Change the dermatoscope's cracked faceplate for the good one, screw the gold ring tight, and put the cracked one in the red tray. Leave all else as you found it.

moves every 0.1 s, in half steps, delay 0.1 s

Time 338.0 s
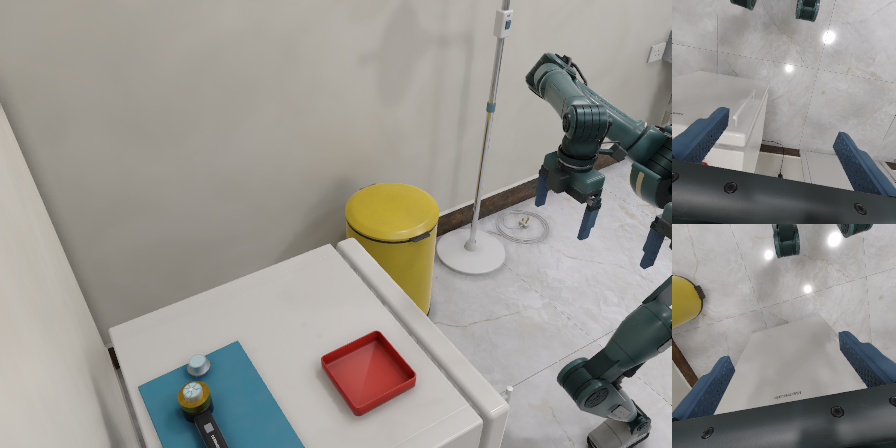C538 R605687479500600501543501410110e612644552 L621661405500600500543500410110e691619380

hold
B502499498
B508496492
B517491483
B526486475
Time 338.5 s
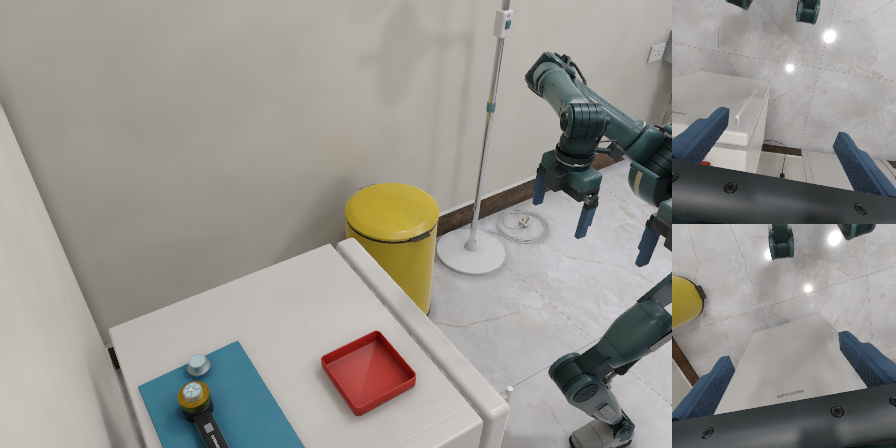C538 R603687480500600501542501409110e612644553 L618661406500600500542500409110e689619380

B534482468
B541478461
B547474454
B551472450
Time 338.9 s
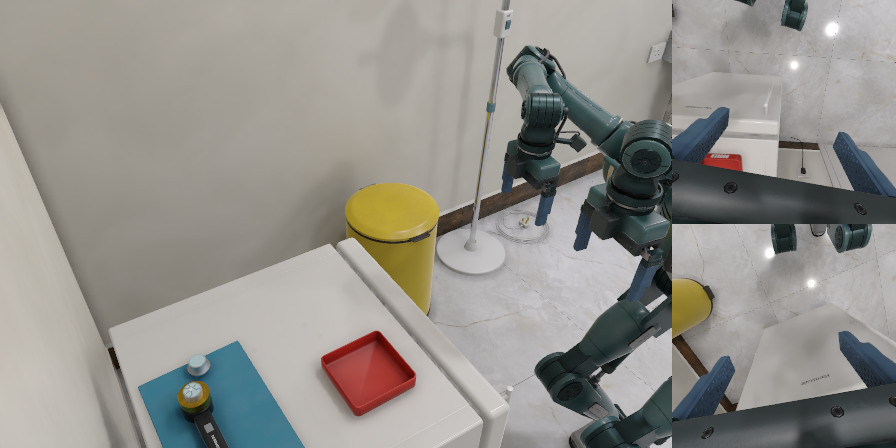C538 R586687493500600501532501405110e604644563 L593661417500600500532500405110e664619384

B555469445
B557467442
B559466441
B560466441
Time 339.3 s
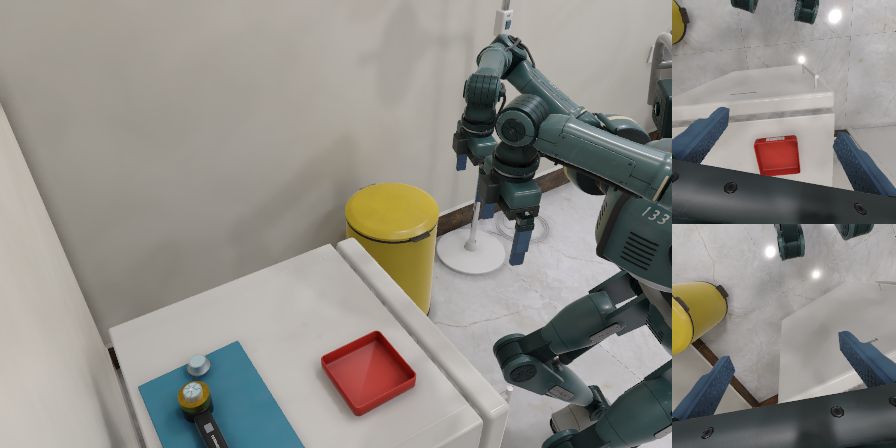C538 R564687516501600501516501401110e593644581 L558661440500600500516500401110e624619394

B559466441
B557467443
B554470446
B550472450
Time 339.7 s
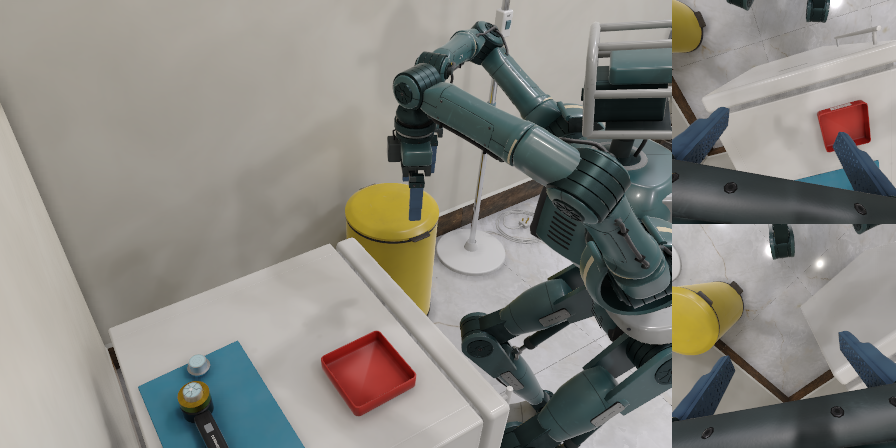C538 R544687544501600500498501400110e585644603 L525661470501600500498500400110e582619414

B545475455
B539479462
B532483469
B524487476
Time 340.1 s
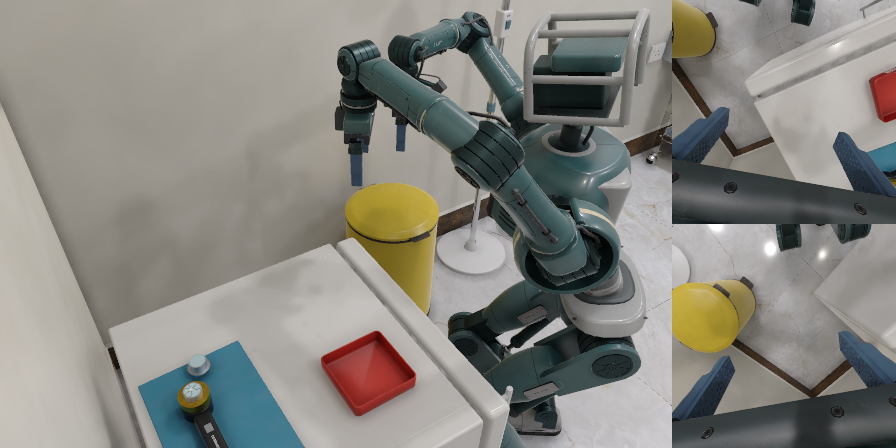C538 R533688566501600500485500401110e581644621 L505661496501600500485500401110e552619434

B516492484
B508496492
hold
hold
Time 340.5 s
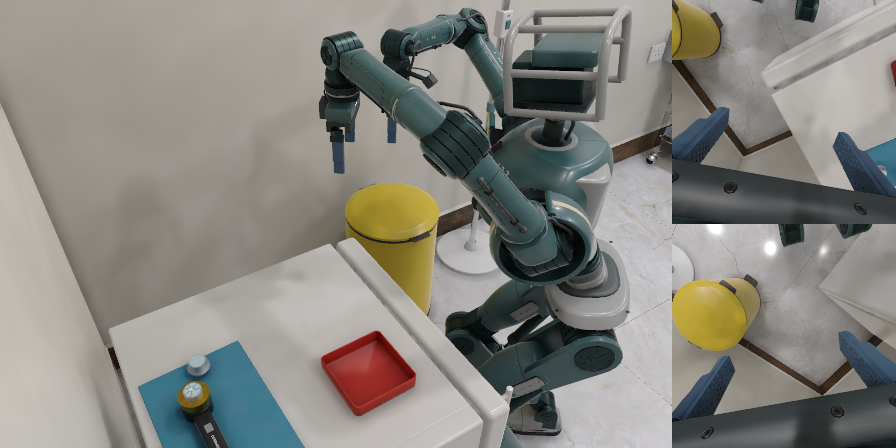C538 R530688573501600500481501402110e580644628 L499661505501600500481500402110e541619443

hold
hold
L490508485499498503462
L478514464502494506500
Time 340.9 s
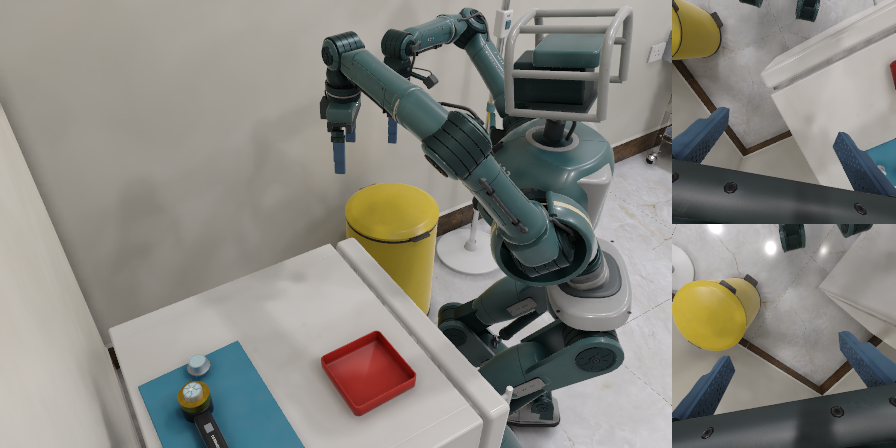C538 R530687573501600500481501402110e580644628 L499661504500600500481500402110e541619442

L461524439502488511500
L448532419502486513500
L441538409501484516500e496532426
L438540404501484516500e492542423
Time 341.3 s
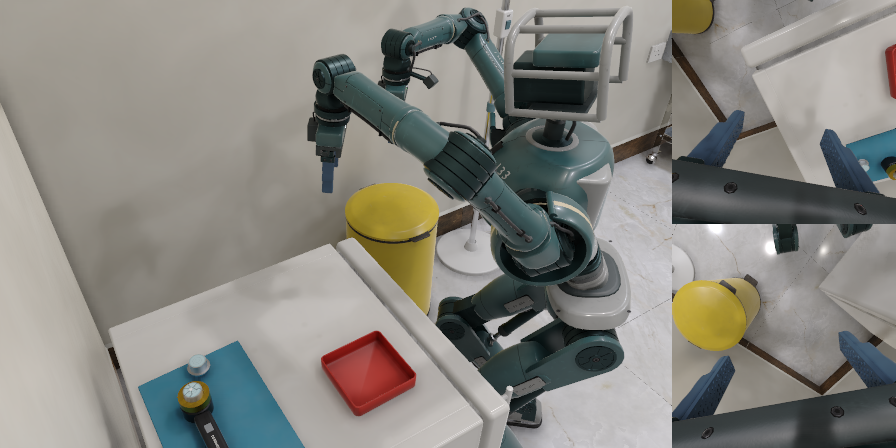C538 R530687573501600500481501402110e580644628 L490667490492600501490500400076e541622432

L438540402500482517500e494546427
L438540402498482518500e499544433
L437540400498482518500e498550436
L437538403500482517500
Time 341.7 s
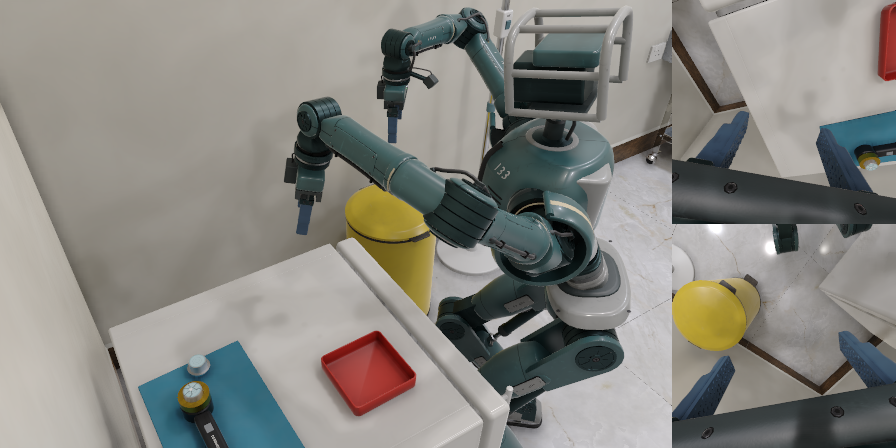C538 R530687573501600500481501402110e580644628 L476676468479598499503500400072e540632416

L437540400498482518500e501552448
L437538400498482518500e503550454
L439540399497482517500
L437538400495482518500e502542467
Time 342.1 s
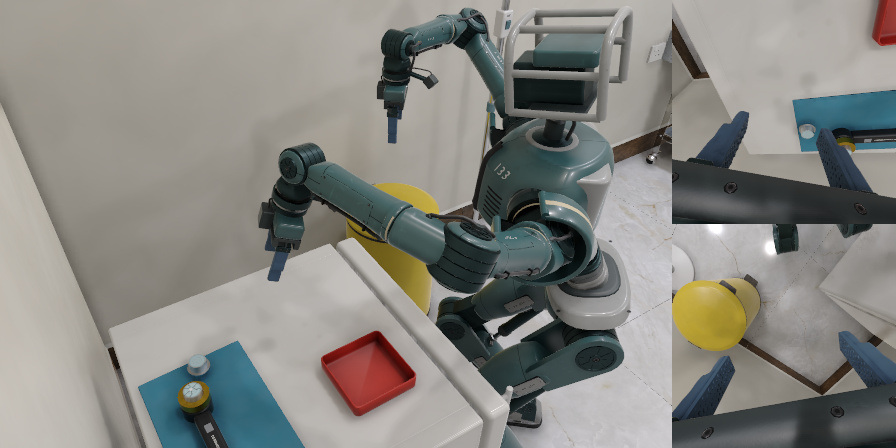C538 R530687573501600500481501402110e580644628 L462684447467594495517501401072e540643405

L437538400495482518500e500546471
L439538399495484518500
L439538399494484516500
L441536402494482516500
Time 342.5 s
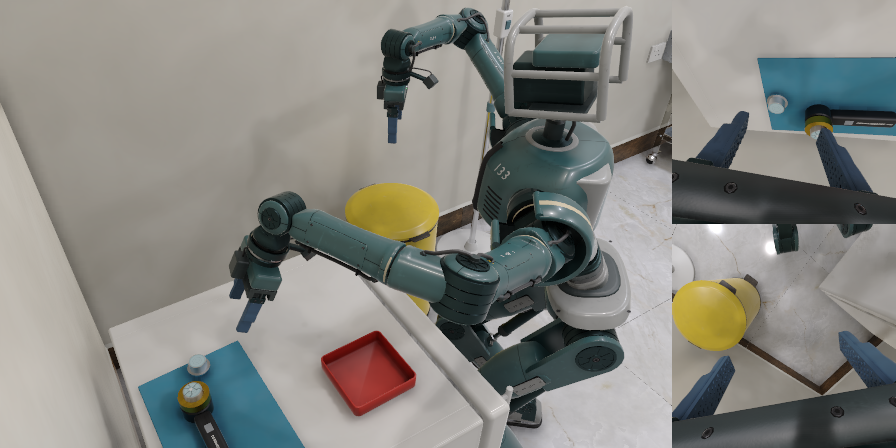C538 R530687573501600500481501402110e580644628 L448693425456589487529500404072e540652399

L447532410494484516500e490534492
L455528422495486513500
L465520444495490511500
L477512465496494508500
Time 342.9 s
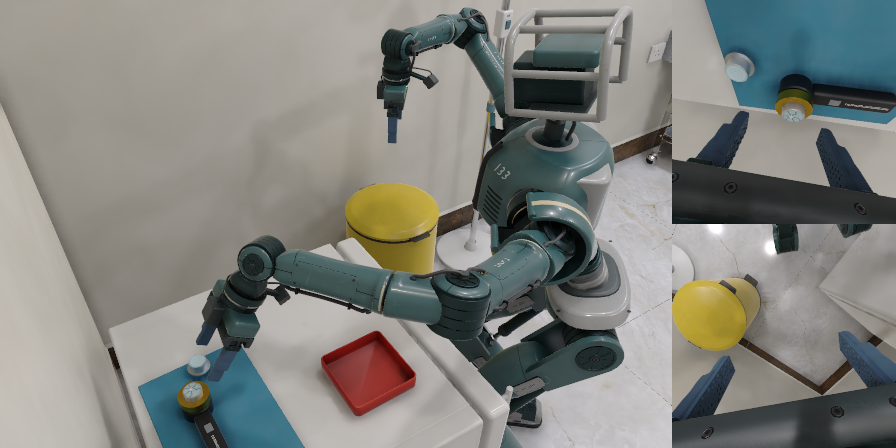C538 R530687573501600501481501402110e580644628 L437700406450583478540500408072e538659398

L489506483
hold
hold
hold
hold
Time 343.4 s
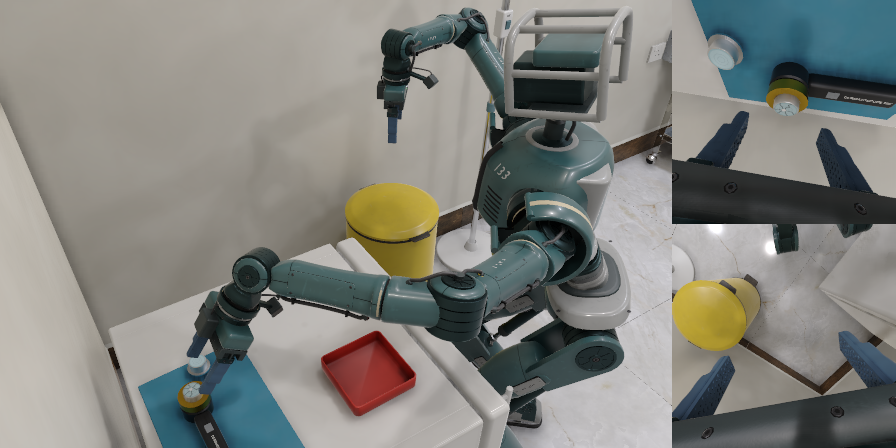C538 R530687573501600500481501402110e580644628 L435701403448582476542500409072e537660398

L486518493
L474536486
L475554488
L487556495
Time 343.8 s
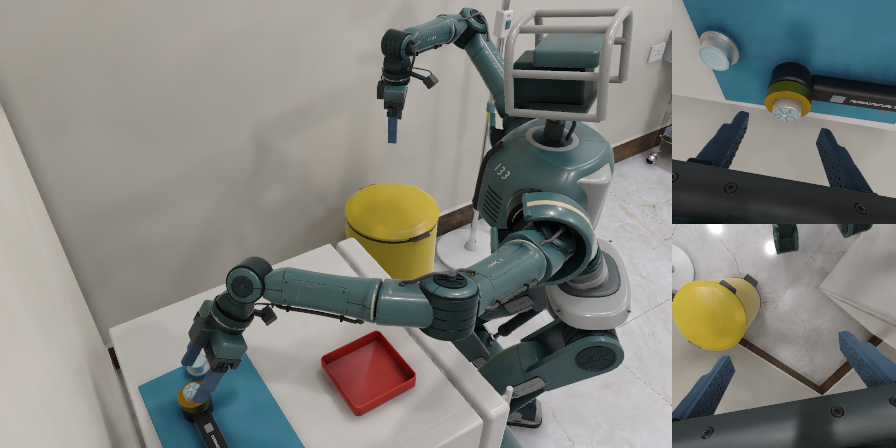C538 R530687573501600501481501402110e580644628 L432706401448582476542500409072e535661399

L496544498
L500528500
L500514500
hold
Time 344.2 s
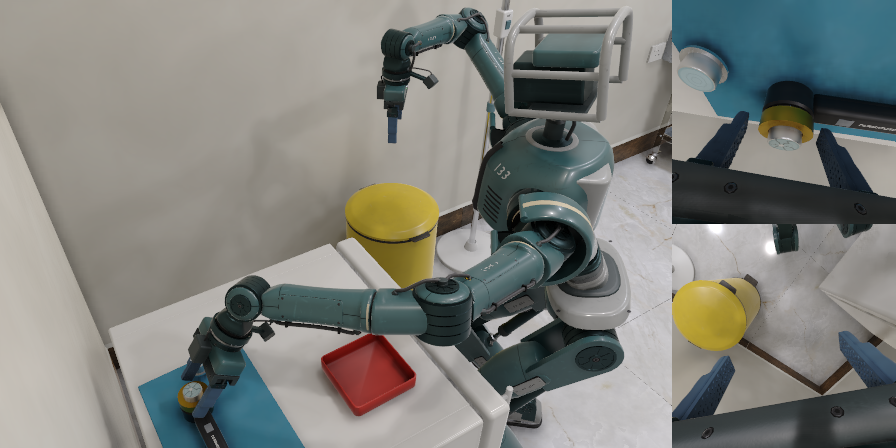C538 R530687573501600501481501402110e580644628 L430715401448582476541500409072e533665400

hold
L502498499500500500470
hold
L500500500
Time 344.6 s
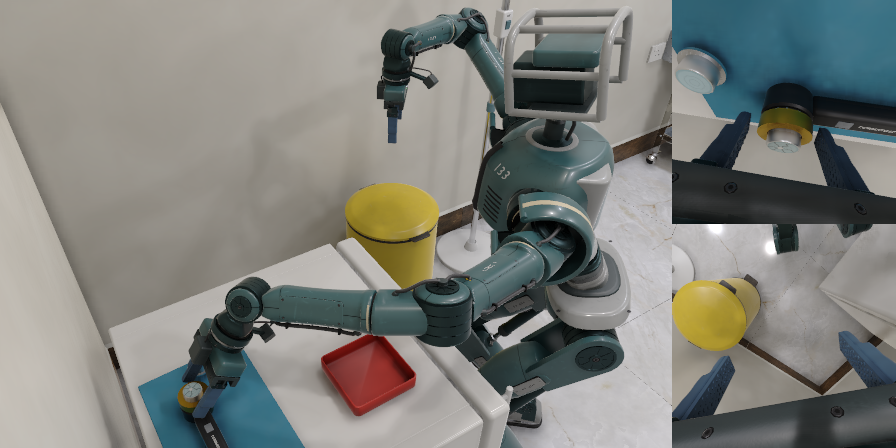C538 R530687573501600500481501402110e580644628 L431715401448582476542500409063e533665400

hold
hold
hold
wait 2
R496502483499496503460 L498482501
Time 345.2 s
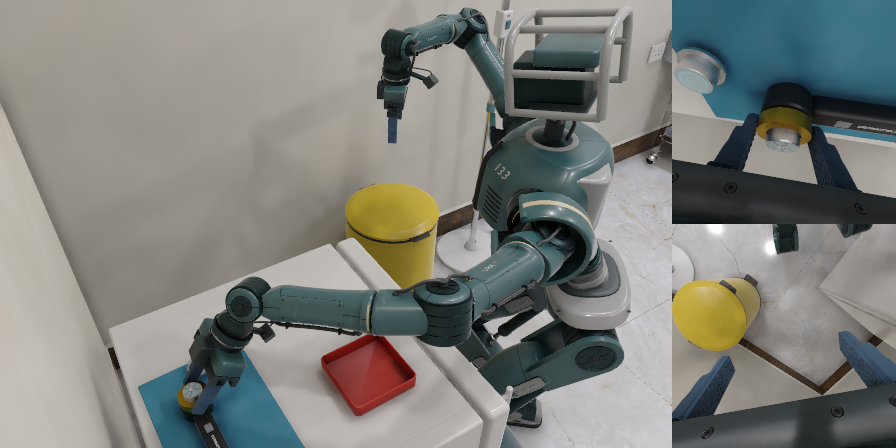C538 R530687573501600501481501402110e580644628 L431715401448582476542500409053e533665400

R491506462502492506460 L500464500500498500500
R486510437502488511460 L502446499500488500500
R482512416502486513500e458474459 L505440504500480500500
R480514405501482516500e454470449 L515450519498472501500
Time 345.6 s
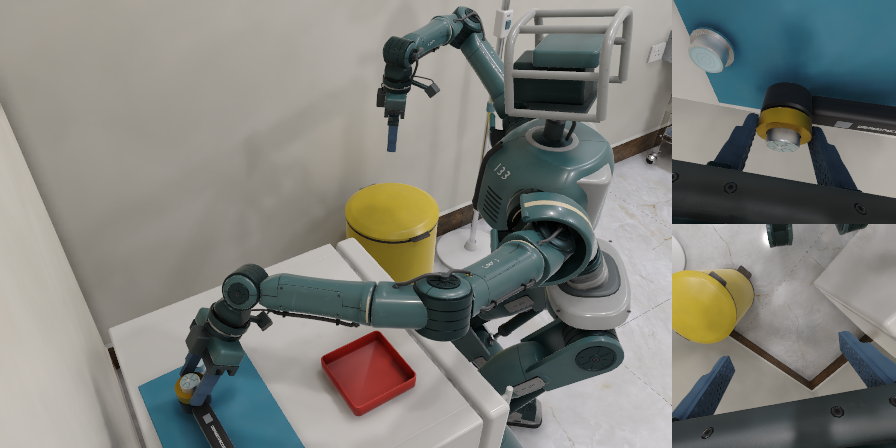C538 R528689563495600501488501401110e576642624 L431707401449582474547500412053e533663401

R477514402500482517460e452474443 L528466531498466501500
R479514401500482517460e451478439 L535482541500466500500
R476514400498482518467e454480435 L536492546500466500500
R477514397498480518500e456484431 L541498554499460498500
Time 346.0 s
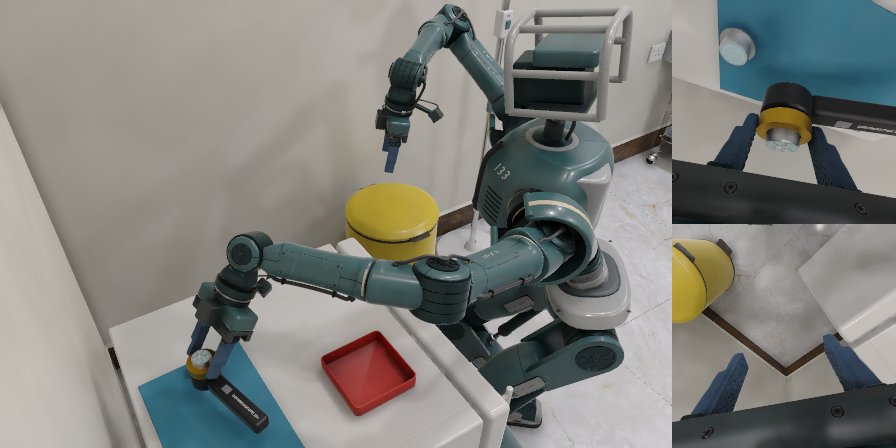C538 R523692542483598501501501400075e565636612 L437701408457582462567501426053e532657404

R478514399497480517500e459488429 L547500560499454498500
R479514401497482517500e461490428 L553498568500450500500e477492535
R478512399497482517500e464492425 L559500573500448500500e475492538
R478512399497480517500e469496425 L560502575500446500500e474486547
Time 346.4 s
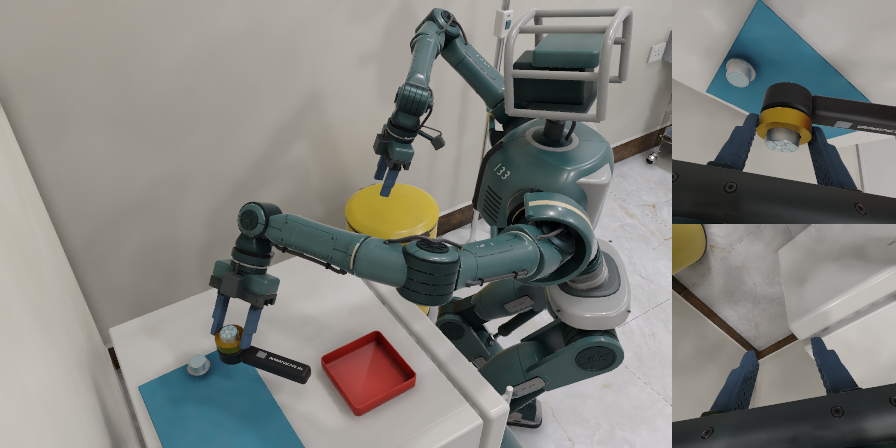C538 R518695520471596496516501401056e556633596 L448700421473582450588500453053e529654410

R478512399495480518500e471500425 L561502577500444500500e475480556
R478512399494482516500e476504425 L561500577500444500500
R478512399494482516500 L559502576500446500500
R478512404494482516500 L556508573501448497500
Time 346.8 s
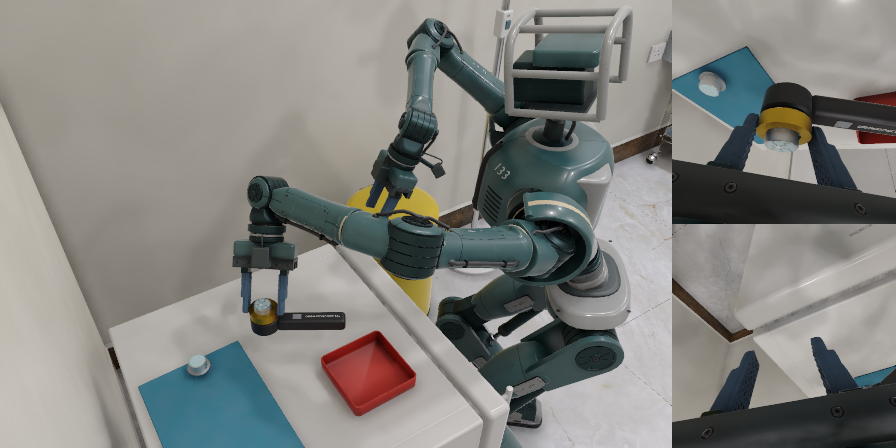C538 R514698498461591488529500404056e549633579 L461701437495582442600501493053e524651421

R478512406494482516500 L554518570501450497500e479502548
R479514415493484514500 L539540551500452500500e481512537
R479520422493484514500 L525556529500456500500e481526525
R475534437493484512500 L512556514502472499500e486528512
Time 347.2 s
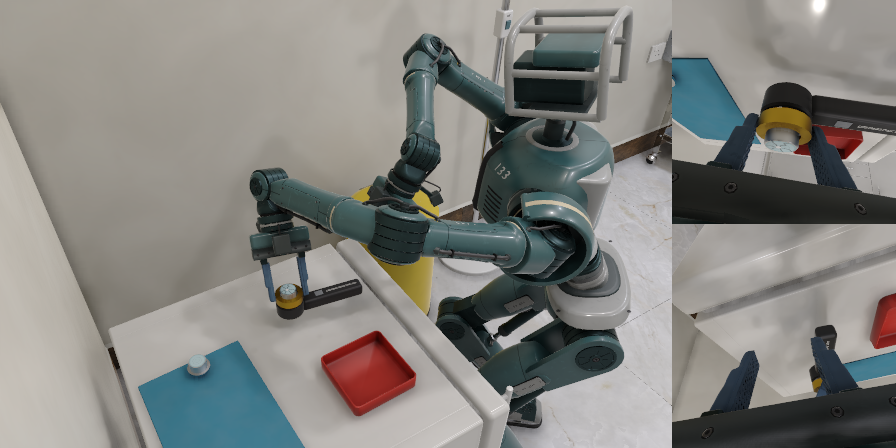C538 R509701478453586479541500409056e545636564 L471707450516582445596501529053e519652430

R474544457495486511500 L504540502502488499500e492518503
R479542476496492508500 L501526502
R485532488 L500516500
R492518498 L500508500
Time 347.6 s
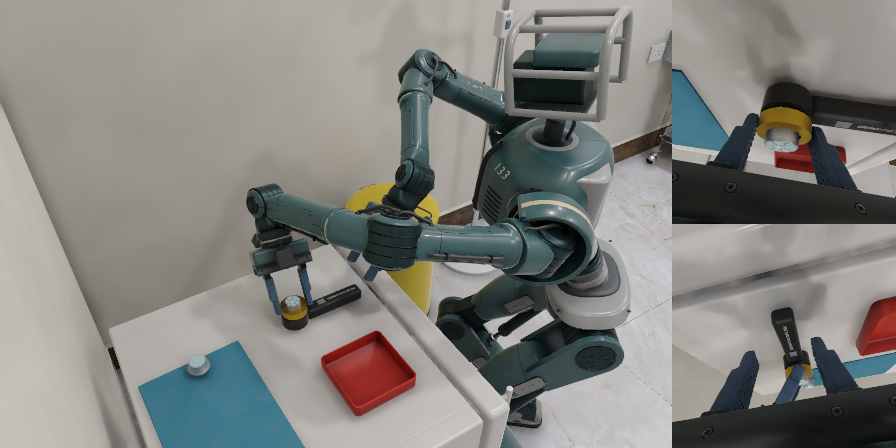C538 R505710469450582472549500413056e542641556 L472715451522582447592500538053e517657432

hold
hold
R500498500
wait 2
R492516491
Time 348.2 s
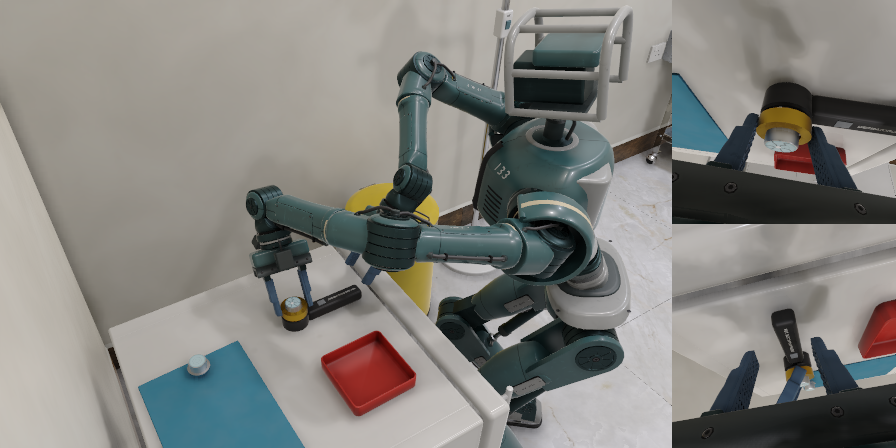C538 R504711469450582472549500413056e542643555 L472716451522582447592499538053e517657432

R483534482
R475544478
R474546479500500500484
R481536486
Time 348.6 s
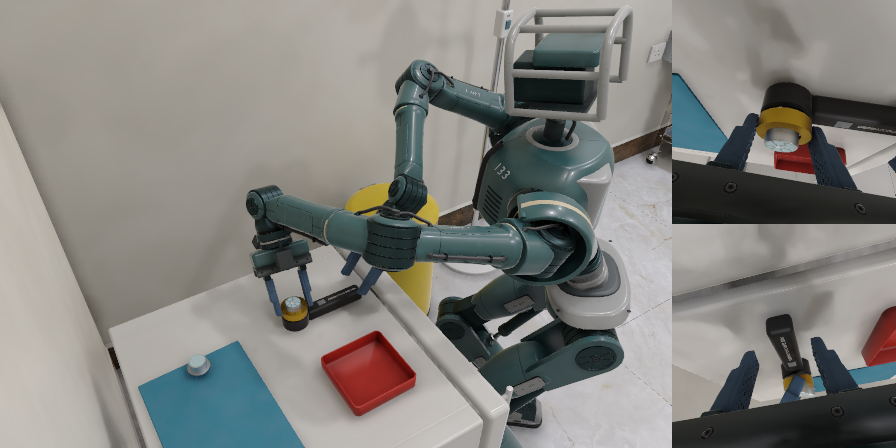C538 R501717466450582472549500413056e540647552 L472716451522582447592499538053e517657432

R488522493
R493508497
R497502499
hold
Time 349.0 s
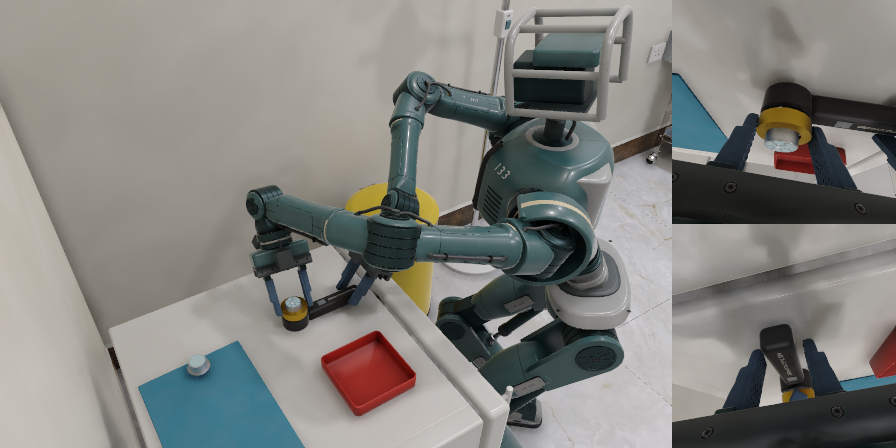C538 R498723464450582472549500413040e539651549 L472716451522582447592499538053e517657432

R500500500500500500476
hold
hold
hold
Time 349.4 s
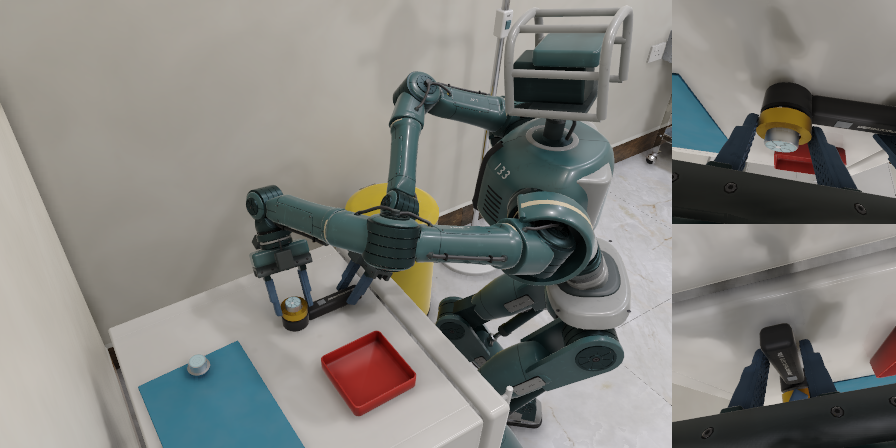C538 R498723464450582472549500413030e539651549 L472716451522582447593499538053e517657432

hold
hold
hold
L500498500500500500500
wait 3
L500500500500500500513
L500502500
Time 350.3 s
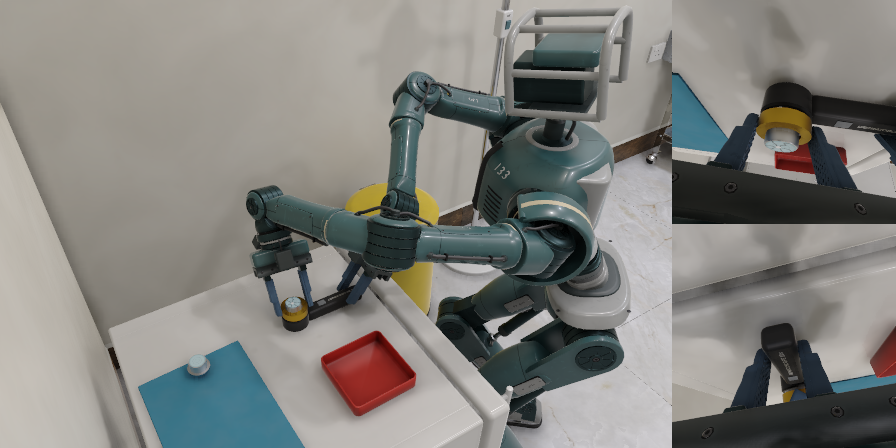C538 R498723464450582472548500413029e539651549 L472716451522582447593499538053e517657432

hold
L500502500499500503500
L500502500501502502500
L499500498512522504500
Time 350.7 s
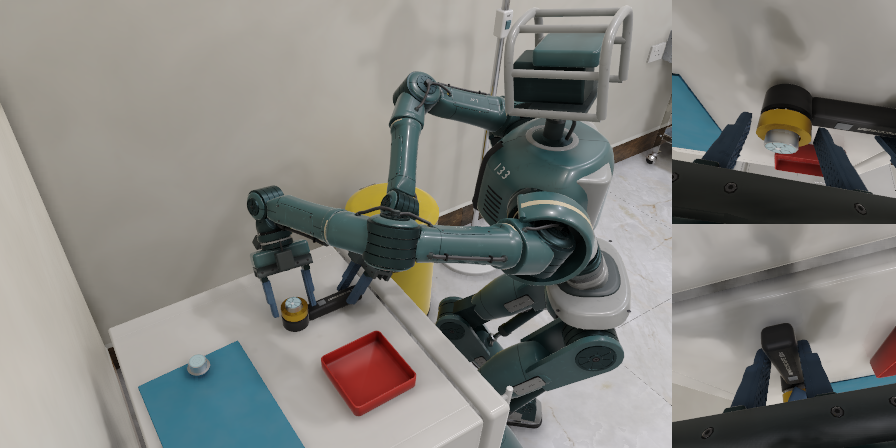C538 R498723464450582472549500413029e539651549 L472716451521582447593500538066e517657431

L498502501529548507500
L498500501539562508500
L498500501541564504500
L498500504542564498500
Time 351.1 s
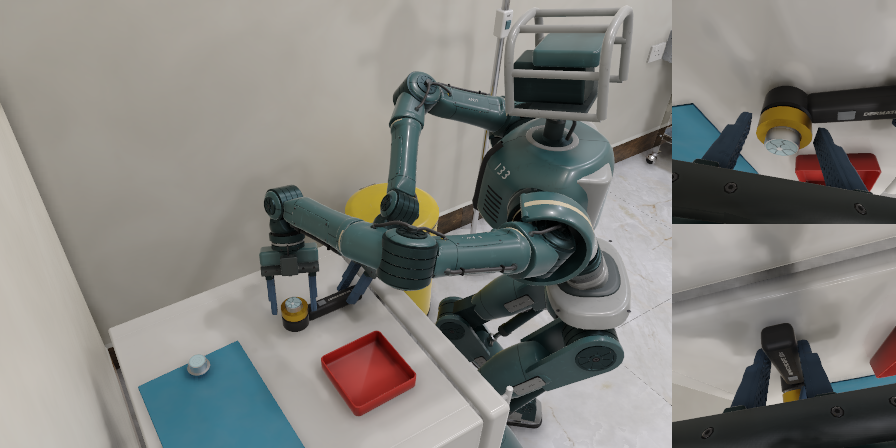C538 R498723464450582472549500413029e539651549 L472716451502592462600500503066e522656420

L499502503540564492500
L499502503537564487500
L501502502536566485500
L500500500524580486500e509512484
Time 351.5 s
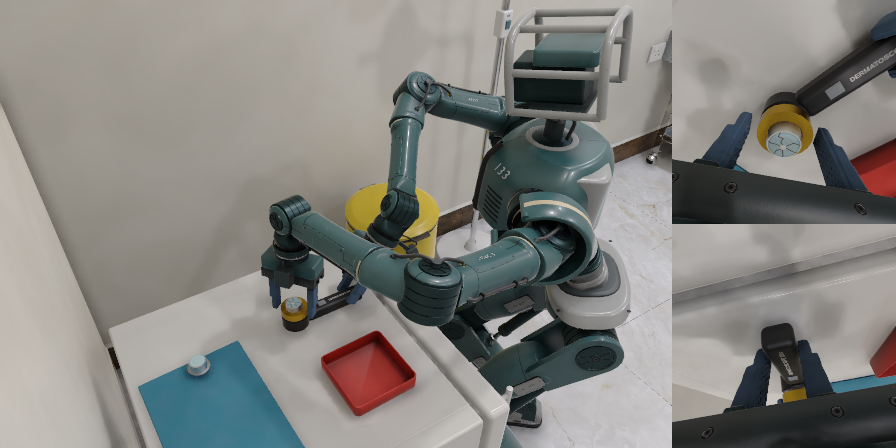C538 R498723464450582472549500413029e539651549 L472716451497600492590499456066e529660406

L500500500509598492500
L498500501501608497500
L500502500500612500500
L502500499500612500500
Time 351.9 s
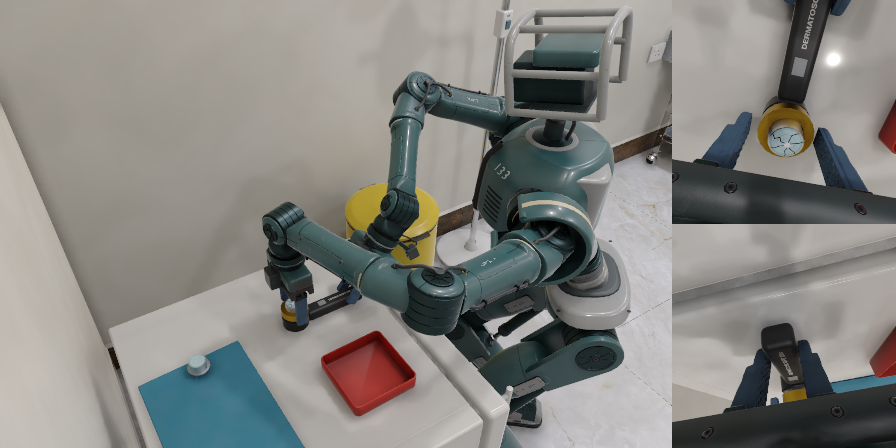C538 R498723464450582472549500413029e539651549 L472716452500600500537500407066e530663404

L502500499498608501476e498500501
L500500500498574501500
L498500501500532500500
hold
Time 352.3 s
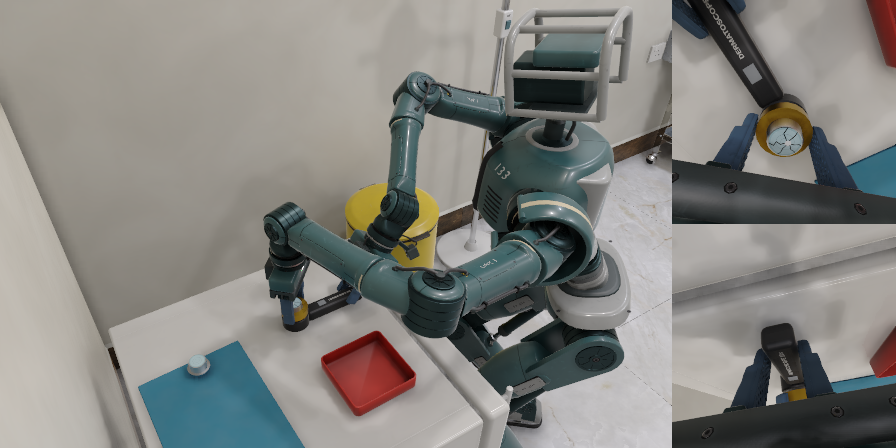C538 R498723464450582472549500413029e539651549 L472716452500600500474500403054e530664403

L500500500
hold
hold
L500500500500486500500
L500500500500472500500
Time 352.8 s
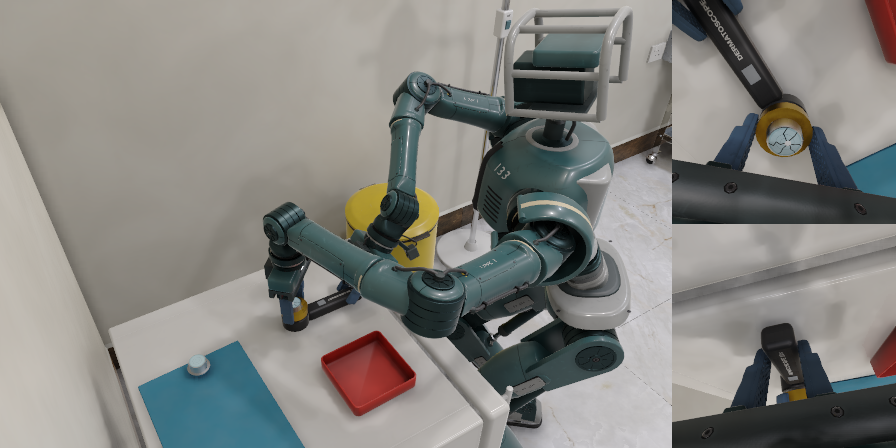C538 R498723464450582472548500413029e539651549 L472716452500600500475500403053e530664403

L500500500500454500500
L500500500500438500500
L500500500500414500500
L500500500500396500500e499490503
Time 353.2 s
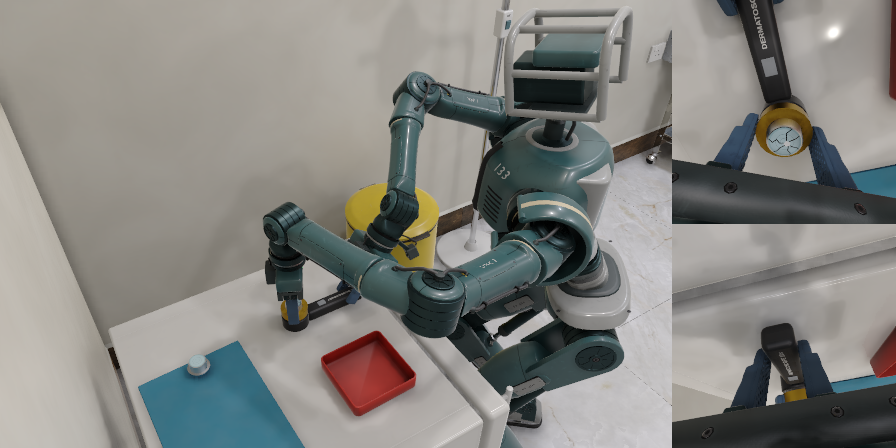C538 R498723464450582472549500413029e539651549 L472716451500600500513500401053e530664403

L500500500500386500500
L498500501500386500500
L498500501501386502500
L500500500501386502500e503490501
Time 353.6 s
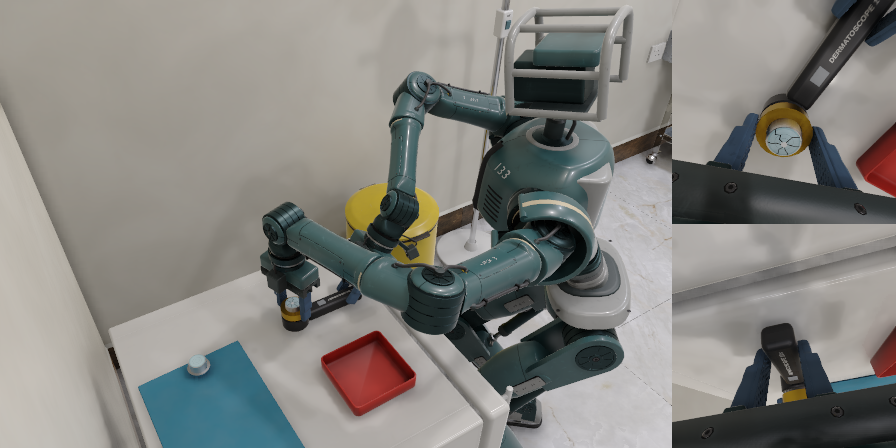C538 R498723464450582472548500412029e539651549 L472716451500600500582500443053e530662404

L500500500501386502500
L500500500500386500500
L498500501500384500500
L498500501499386503500e502488503
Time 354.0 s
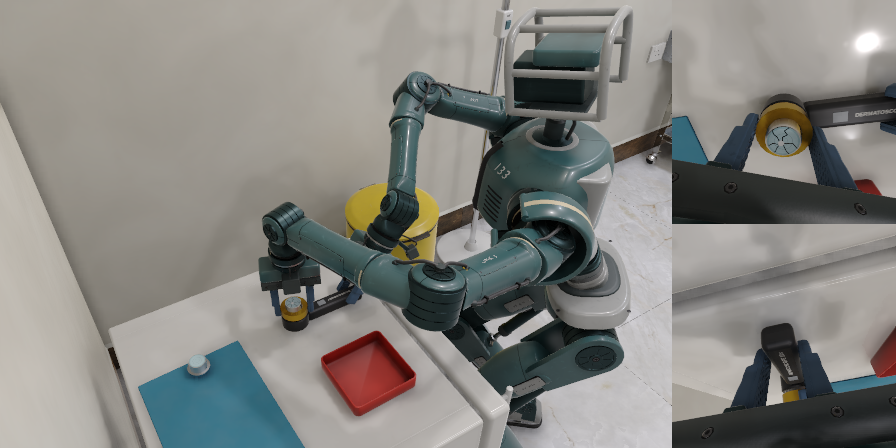C538 R498723464450582472548500412029e539651549 L472716451501600500597499525053e531661404

L497500499499386503500
L499500498499386503500
L499500498499384503500
L499500498498386501500e502486503
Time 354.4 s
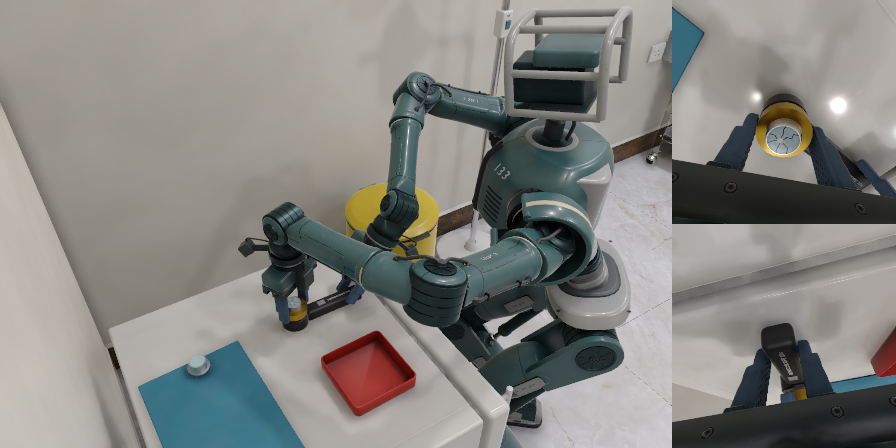C538 R498723464450582472548500413029e539651549 L472716451500600500545500589053e531659404

L499500498498386501500
L499500498498386501500
L500500500500386500500
L500500500500386500500e502484506
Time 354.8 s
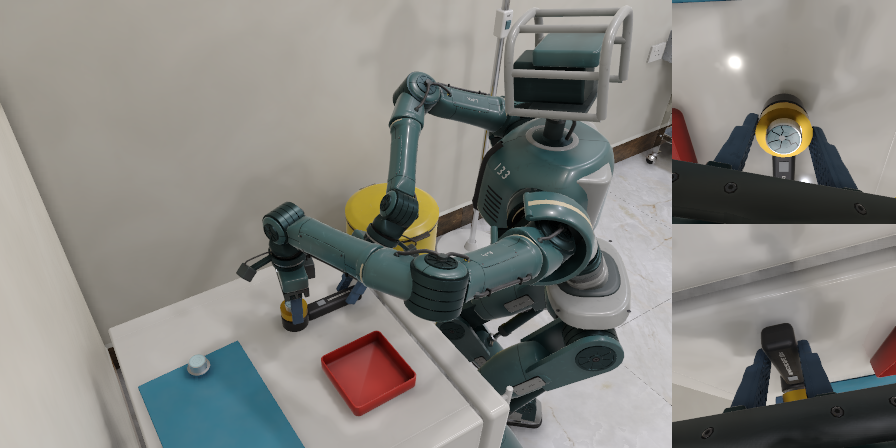C538 R498723464450582472549500413029e539651549 L472716451500600500462500593053e531657405

L500500500498384501500
L500500500498384501500
L500500500500386500500e499504498
L500500500500386500500
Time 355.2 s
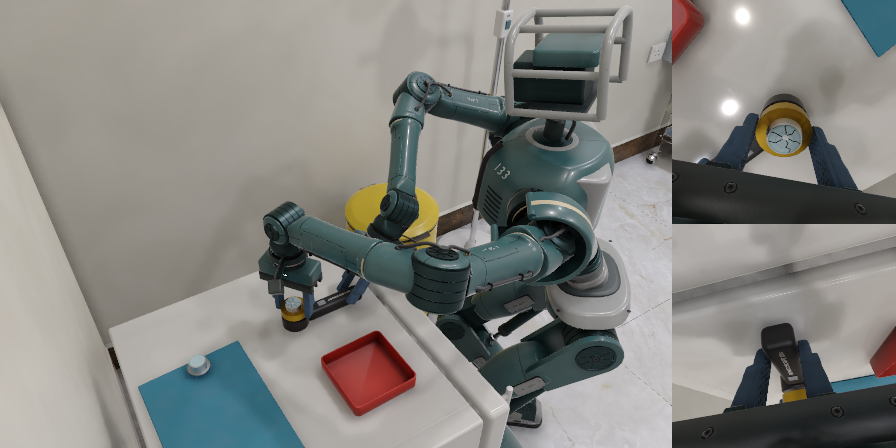C538 R498723464450582472549500413029e539651549 L472716451500600500405500532053e532654406

L499500498500384500500
L500500500500394500500
L498500501500434500500
L500500500500476500500
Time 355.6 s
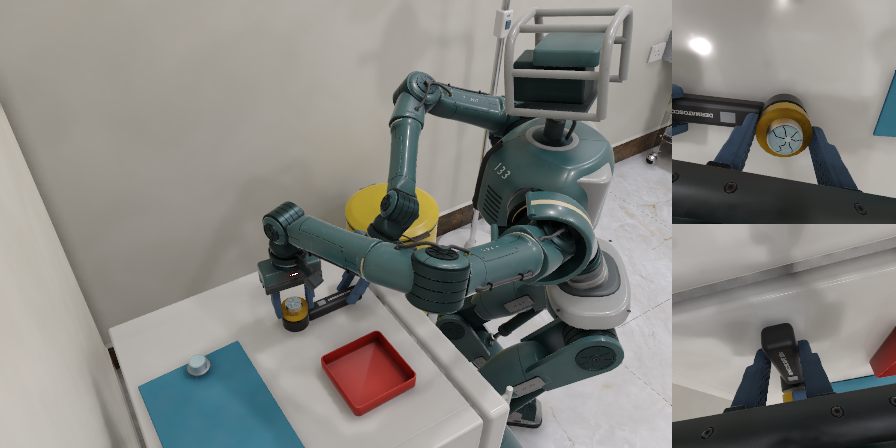C538 R498723464450582472549500413029e539651549 L472716451500600500410500456053e532654406

hold
hold
L500500500500510500510
L500500500500526500509
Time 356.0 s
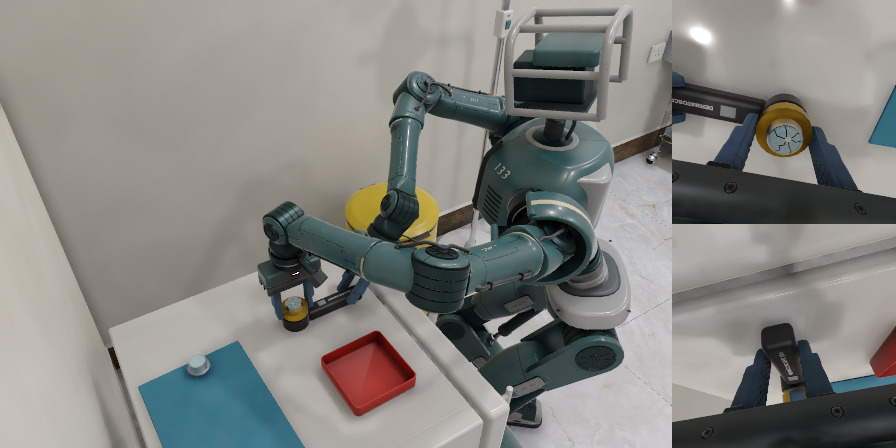C538 R498723464450582472549500413029e539651549 L472716451500600500412500452053e532654406

L500500500500560500500
L500502500500592500500
L500500500500608500500
L500500500500610500500e499506498
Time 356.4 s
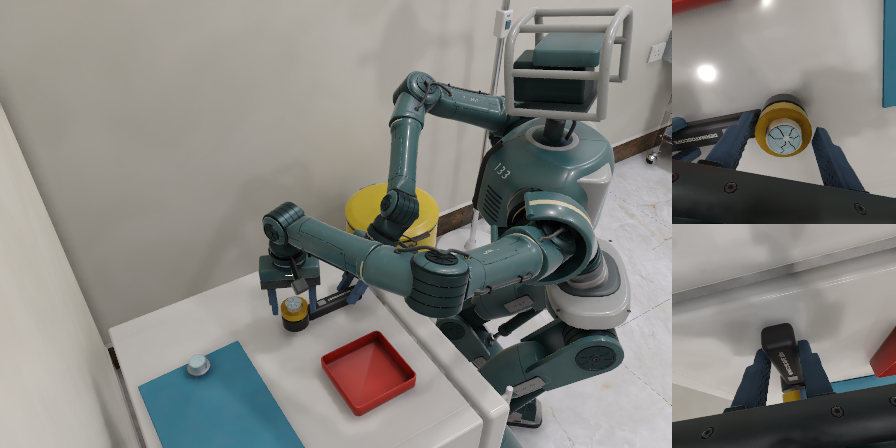C538 R498723464450582472549500413029e539651549 L472716451500600500400500502062e532656405

L500500500500610500500
L498500501500610500500
L500500500500612500500
L499500498500612500500
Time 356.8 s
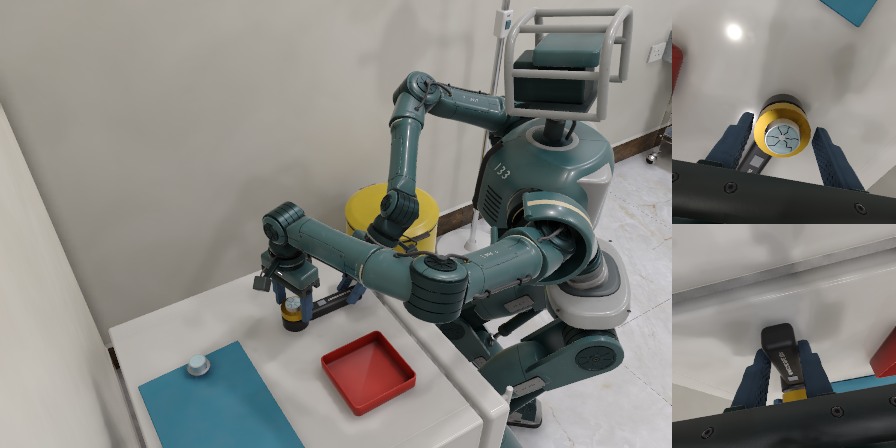C538 R498723464450582472549500413029e539651549 L472716452500600500434500575062e531658405

L499500498500612500500e498502501
L500500500500610500500
L501500502500610500500
L500500500500610500500
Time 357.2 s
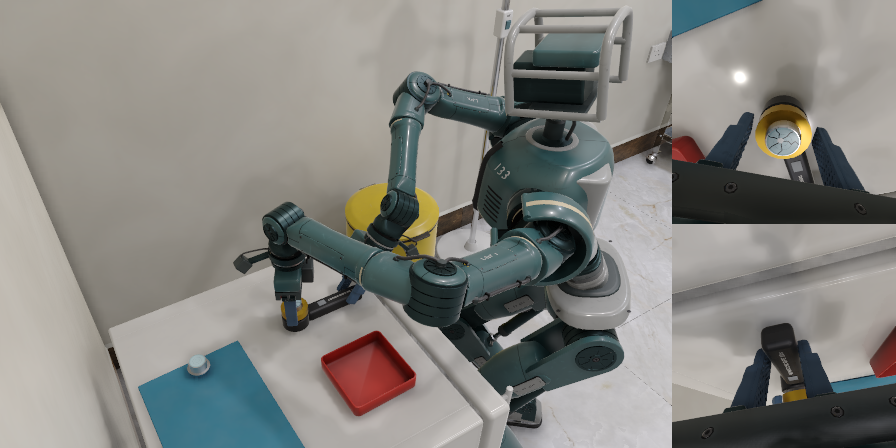C538 R498723464450582472549500413029e539651549 L472716451500600500511500599062e531659404

L500500500500610500500
L500500500500612500500
L500500500500612500500e498500501
L500500500500612500500
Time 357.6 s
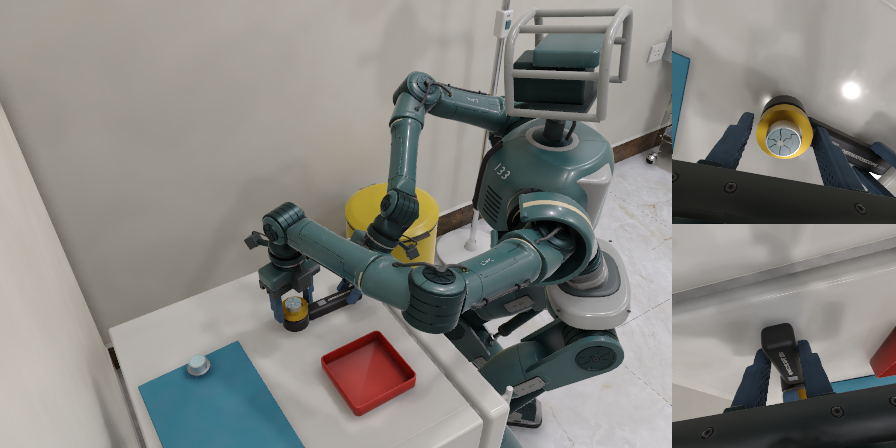C538 R498723464450582472549500413029e539651549 L472716451500600500581500559062e531662404

L500500500500610500500
L500502500499612498500
L500500500498610501500
L500498500500610500500e500500500
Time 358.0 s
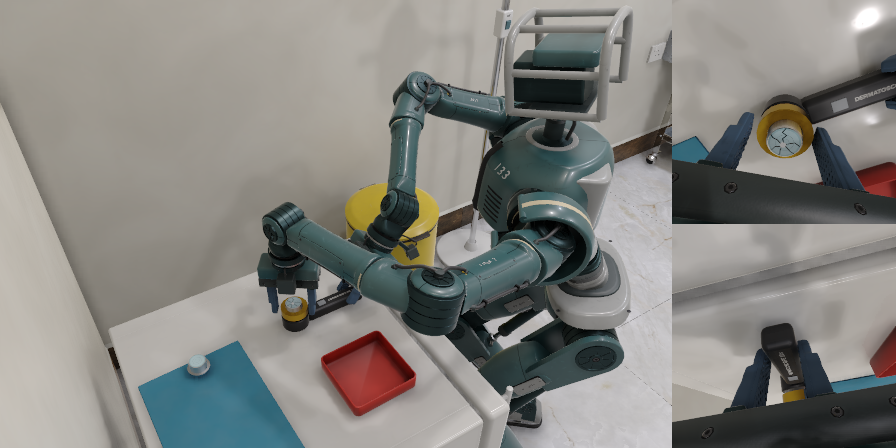C538 R498723464450582472549500413029e539651549 L472716451500600500598500480062e530663404

L502500499499612498500
L500500500500604500480
L500500500500564500500
L500500500500524500500
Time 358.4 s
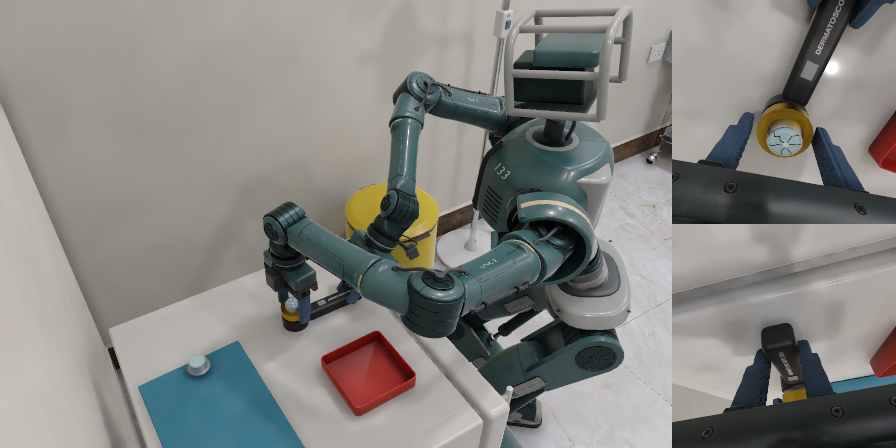C538 R498723464450582472549500413029e539651549 L472716451500600500557500418057e530664403

hold
hold
hold
L500500500500452500500
L500500500500404500500
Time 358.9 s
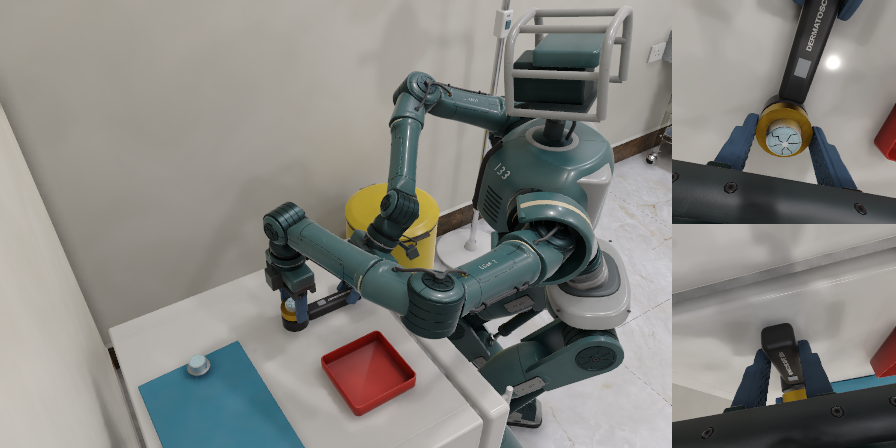C538 R498723464450582472549500413029e539651549 L472716451500600500553500415053e530664403

L500500500500388500500e501490502
L500500500500388500500
L498500501501388502500
L498500501501386502500
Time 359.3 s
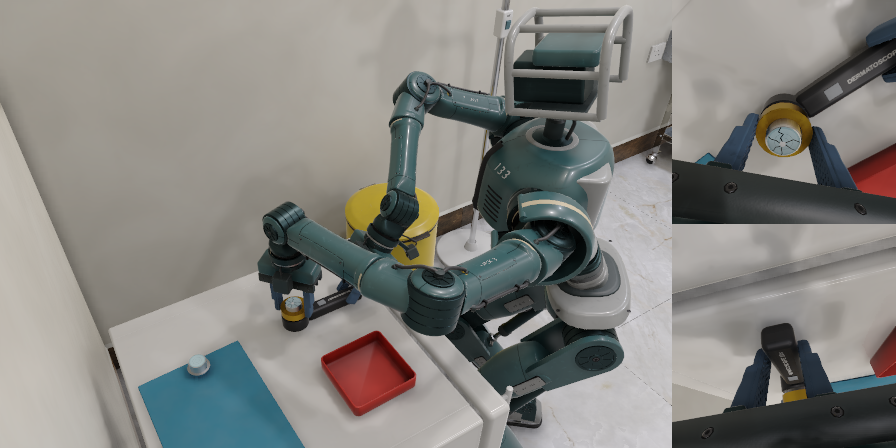C538 R498723464450582472549500413029e539651549 L472716451500600500597500476053e530663404

L500500500501386502500e501490502
L500500500501386502500
L500500500500388500500
L498500501498386501500
